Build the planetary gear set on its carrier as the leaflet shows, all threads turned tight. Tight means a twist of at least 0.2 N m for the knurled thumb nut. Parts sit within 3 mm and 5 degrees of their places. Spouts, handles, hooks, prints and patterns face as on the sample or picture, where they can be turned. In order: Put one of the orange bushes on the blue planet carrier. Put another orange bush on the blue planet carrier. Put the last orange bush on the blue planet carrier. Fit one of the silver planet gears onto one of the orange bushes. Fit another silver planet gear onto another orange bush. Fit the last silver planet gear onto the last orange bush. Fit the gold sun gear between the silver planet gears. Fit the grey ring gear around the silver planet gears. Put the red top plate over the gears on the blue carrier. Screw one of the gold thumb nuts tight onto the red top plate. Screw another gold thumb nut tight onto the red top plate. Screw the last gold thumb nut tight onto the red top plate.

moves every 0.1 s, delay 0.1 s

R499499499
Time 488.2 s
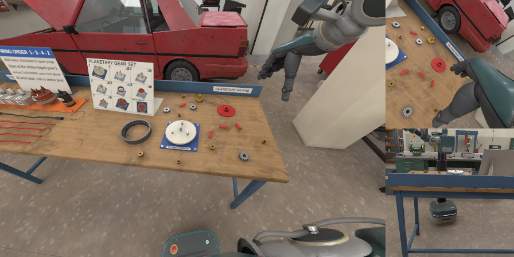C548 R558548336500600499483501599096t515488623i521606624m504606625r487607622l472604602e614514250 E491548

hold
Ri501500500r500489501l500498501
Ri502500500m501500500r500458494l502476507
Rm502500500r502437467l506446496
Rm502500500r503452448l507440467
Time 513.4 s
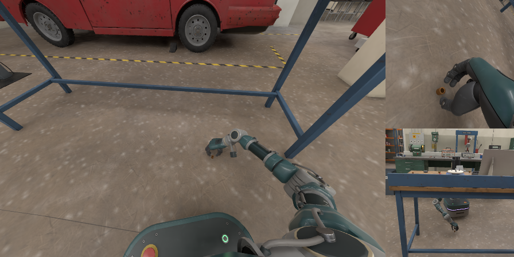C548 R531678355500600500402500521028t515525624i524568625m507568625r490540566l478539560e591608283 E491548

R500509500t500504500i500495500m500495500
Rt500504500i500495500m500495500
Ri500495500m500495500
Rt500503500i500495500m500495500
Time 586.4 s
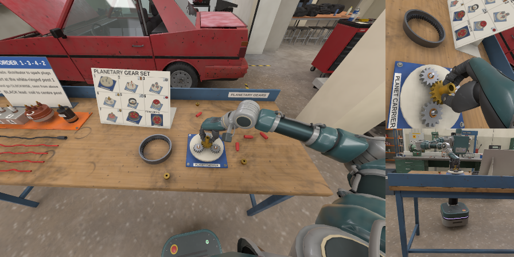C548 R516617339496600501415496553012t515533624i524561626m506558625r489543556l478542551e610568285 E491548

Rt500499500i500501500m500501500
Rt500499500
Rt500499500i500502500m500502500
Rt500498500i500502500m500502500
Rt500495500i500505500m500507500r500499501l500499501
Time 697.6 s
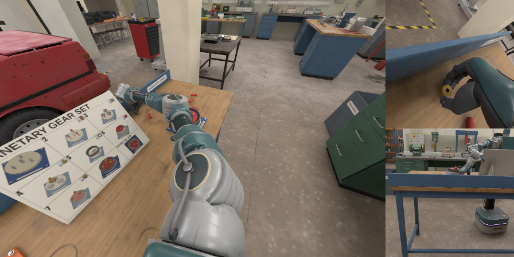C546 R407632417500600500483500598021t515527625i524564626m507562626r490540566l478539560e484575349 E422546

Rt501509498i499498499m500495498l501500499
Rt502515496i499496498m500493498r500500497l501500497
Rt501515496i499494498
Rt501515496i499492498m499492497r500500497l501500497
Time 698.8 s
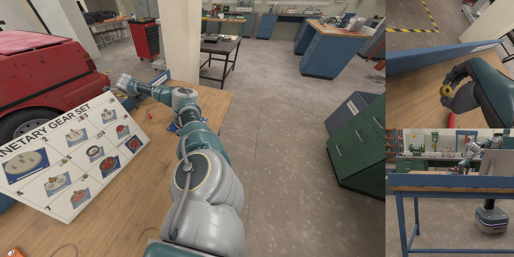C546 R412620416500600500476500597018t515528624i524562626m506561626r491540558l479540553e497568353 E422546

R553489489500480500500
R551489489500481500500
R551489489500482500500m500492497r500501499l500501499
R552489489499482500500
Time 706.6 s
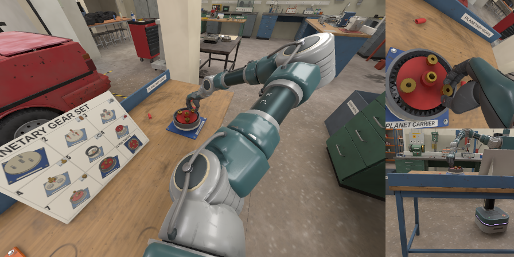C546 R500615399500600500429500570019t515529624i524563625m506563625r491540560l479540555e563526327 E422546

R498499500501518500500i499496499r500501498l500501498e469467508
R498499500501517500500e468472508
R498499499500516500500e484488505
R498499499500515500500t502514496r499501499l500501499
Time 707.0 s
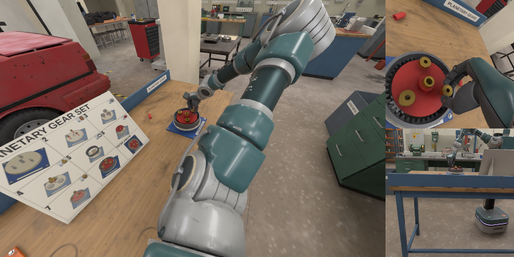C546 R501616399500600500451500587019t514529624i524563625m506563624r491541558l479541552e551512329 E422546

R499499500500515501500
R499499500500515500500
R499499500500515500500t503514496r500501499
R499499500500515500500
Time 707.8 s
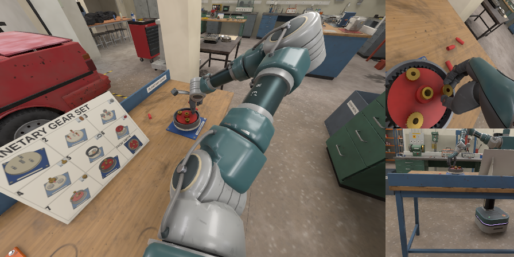C546 R500616399500600500500500600019t515530624i524563625m506563624r490542556l478542551e555519330 E422546

R499499500500503500500
hold
hold
Rt503513497r500501499
R500499503t502506498i499498499m500498499r500501500
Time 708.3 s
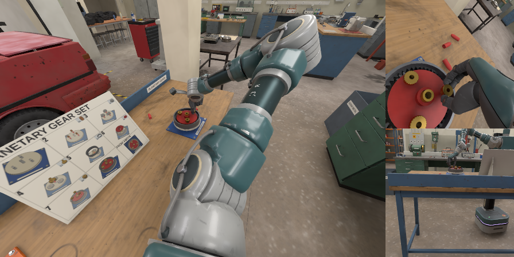C546 R500616399500600500506500600019t515530624i524563625m506563624r490542556l478542551e554520331 E422546

R500498507t500500499i500501500m500501500r500499500
R500498509t500500499r500499500
R500498510t500502500i501503501m500503501
R497499509t501504499i500503500m500503500
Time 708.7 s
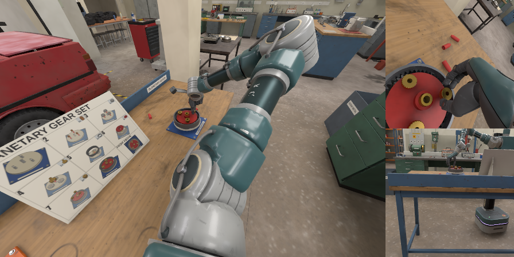C546 R500616402500600500506500600028t514521625i524564625m506564624r490542556l478542551e554521332 E422546

R494499508t501506499i500504500m500504500
R493499510t502508499i500505500m500505500r500499504l500499501
R496499512t503510499m500504501l501498505
R501499513t502512499r500499507l500499504
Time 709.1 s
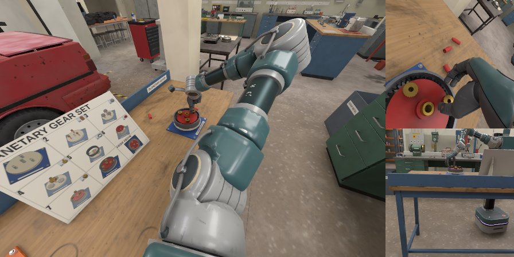C546 R498615405499600500506500600040t516514625i524569625m506569625r490541558l478541552e552522334 E422546

R506499512t499513498i500501500l501498504
R510499508t497510498m500501500r500500504l501498503
R512499503t496505499
R511499498t497501500r500500502l500500502
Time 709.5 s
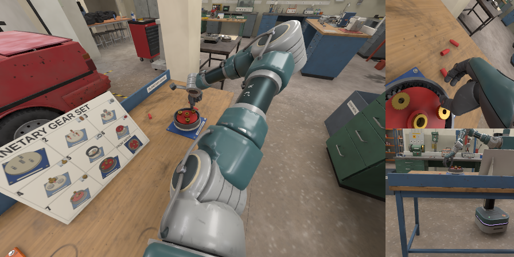C546 R500616409500600500506500600028t516528623i524571625m506571625r490540564l479538557e551523335 E422546

R509499495t498498501
R507500491t500495501
R504500488t500493501l500501501
R499500487t500491501
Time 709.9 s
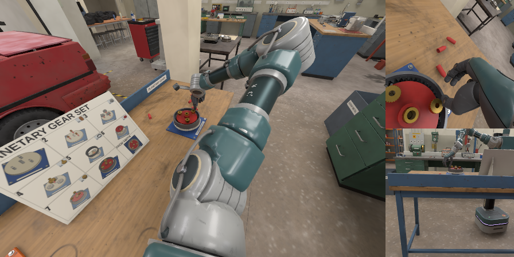C546 R503615408500600500506500600026t515530623i524571625m506571625r490540566l479538559e553521333 E422546

R495500486t501488502
R490501488t502487502
R486501492t505487502
R484501497t507491501
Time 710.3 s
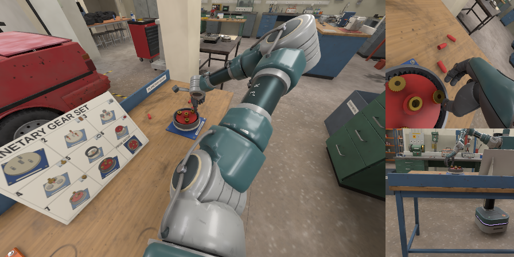C546 R503615404500600500506500600032t510524624i524571625m506571625r490540566l479539560e553520331 E422546

R485500503t509497501
R490500508t507502500
R495500511t504505500
R500499511t501507500
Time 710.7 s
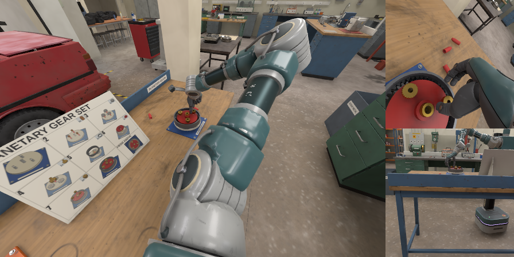C546 R498616405500600500506500600042t519514625i524571625m506571625r490540566l479539560e552522334 E422546

R504499510t499508500
R508499507t497507500
R510500504t495506499
R512500499t493505499
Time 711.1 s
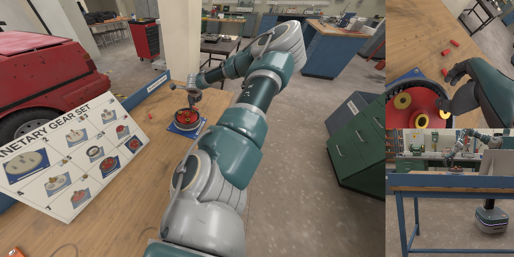C546 R500615409500600500506500600035t523521625i524571625m506571625r490540566l479539560e551523335 E422546

R512500494t491503499
R510500490t491499500
R506500486t492495500
R500500485t494492501
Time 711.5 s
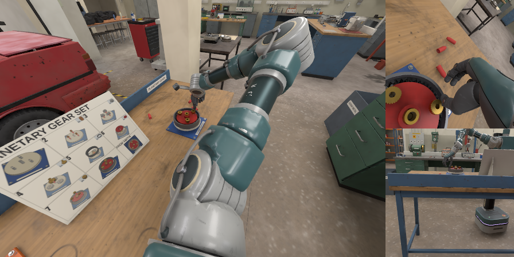C546 R504615407500600500506500600026t515530623i524571625m506571625r490540566l479539560e552521333 E422546

R495501486t497491501
R491501489t501490502
R488501492t504490502
R486501497t506492502
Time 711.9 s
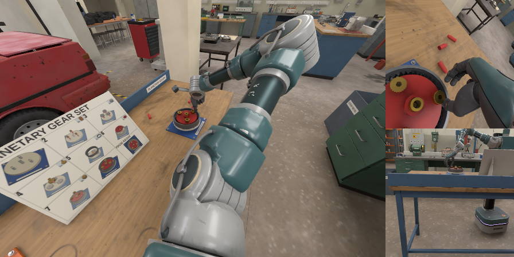C546 R502615404500600500506500600033t507523624i524571625m506571625r490540566l479539560e553520332 E422546

R485501501t509496501
R488500507t511501501
R493500511t511507500
R498500512t508511500
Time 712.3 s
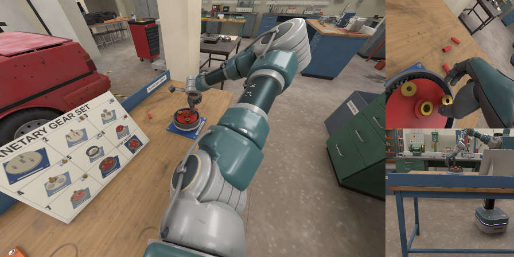C546 R498616405500600500506500600046t514510625i524571625m506571625r490540566l479539560e552522334 E422546

R503500511t503514499
R508499508t499512499
R510499504t497508499e503503499
R511499498t495504499
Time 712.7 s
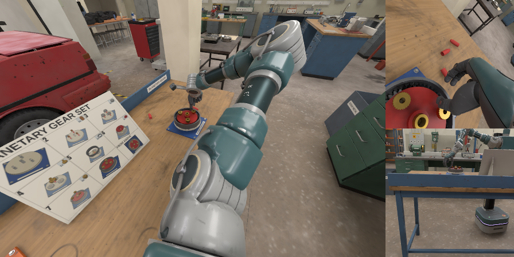C546 R500616409500600500506500600032t521525624i524571625m506571625r490540566l479539560e551523335 E422546

R510499494t495501499
R507500490t495498500
R503500488t495495501
R499500487t497493501
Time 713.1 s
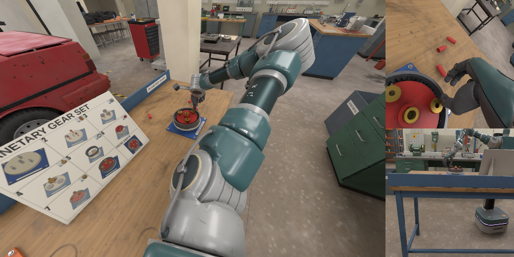C546 R504615407500600500506500600025t516531622i524571625m506571625r490540566l479539560e553522333 E422546

R495501486t498489502
R491501488t500487502
R487501492t503486503
R484501497t506488502
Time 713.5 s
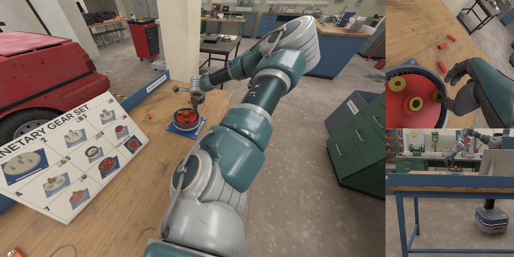C546 R503615403500600500506500600031t508525623i524571625m506571625r490540566l479539560e554521331 E422546

R484501502t509493501
R488500507t510500501
R493500511t509505500
R499500512t505508500
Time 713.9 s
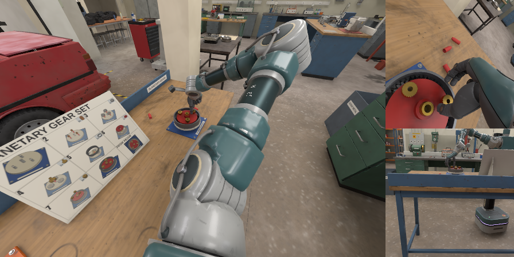C546 R499616404500600500506500600044t515512625i524571625m506571625r490540566l479539560e552522334 E422546

R504499511t501509499
R508499507t498509499
R510499504t495507499
R512499499t493506500
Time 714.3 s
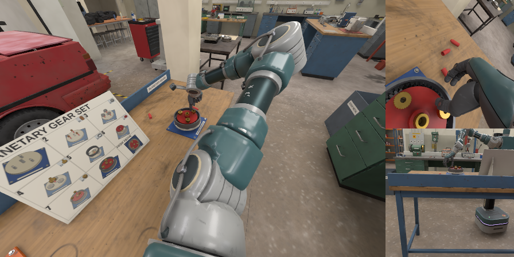C546 R500616409500600500506500600035t524521624i524571625m506571625r490540566l479539560e551523335 E422546

R512500495t492503500
R509500490t491500500
R505500487t492496500
R500501485t493493501
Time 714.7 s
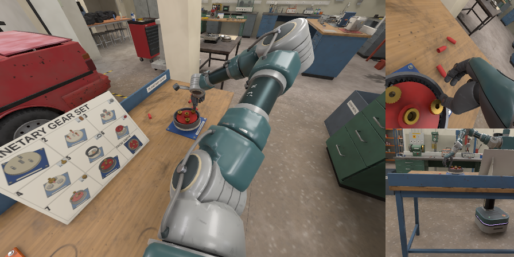C546 R503616407500600500506500600025t516531623i524571625m506571625r490540566l479539560e553522333 E422546

R496501486t496490501
R491501488t499488502
R488501491t503489502
R487501490t506491502
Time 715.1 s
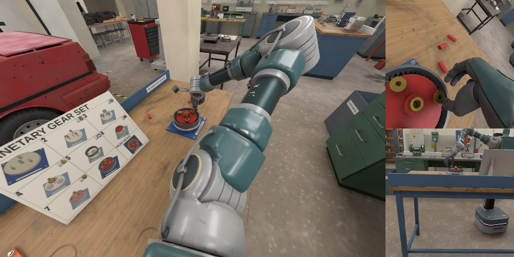C546 R502616403500600500506500600032t507524624i524571625m506571625r490540566l479539560e554521332 E422546

R489501489t509495501
R495501490t508500500
R500501492t503503499
R502500495t500505499
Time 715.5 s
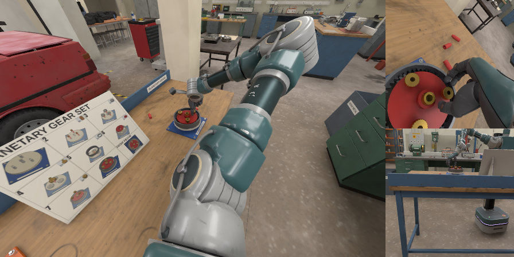C546 R500616400500600500506500600039t515517625i524571625m506571625r490540566l479539560e554521332 E422546

Rt499504500
hold
hold
R500499505
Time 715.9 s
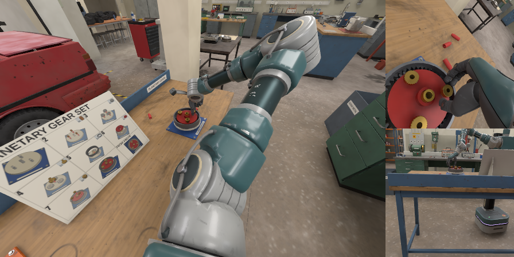C546 R500616399500600500506500600034t515522625i524571625m506571625r490540566l479539560e554521331 E422546

R500498511
R495498511
R491499509
R491500510t501507499
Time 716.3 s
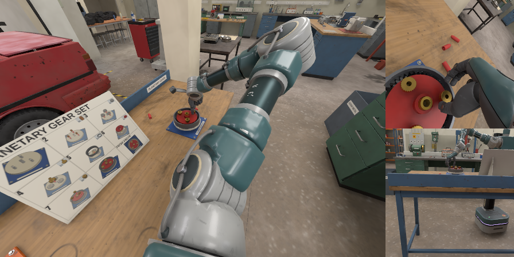C546 R499616403500600500506500600041t514516625i524571625m506571625r490540566l479539560e553521333 E422546

R495500512t502510499
R500499513t501512498
R505499512t499513498
R510499509t497510498
